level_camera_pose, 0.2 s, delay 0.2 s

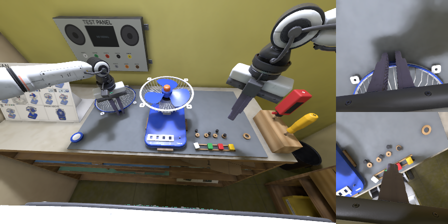R 232 312 253, 0 100 0, 75 0 -66, 0. L -261 467 404, 0 100 0, -89 0 -46, 15. Camera 489, 0 76 65, 100 0 0
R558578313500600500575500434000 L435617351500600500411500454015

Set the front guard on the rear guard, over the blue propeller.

L435614351500600500411500454000
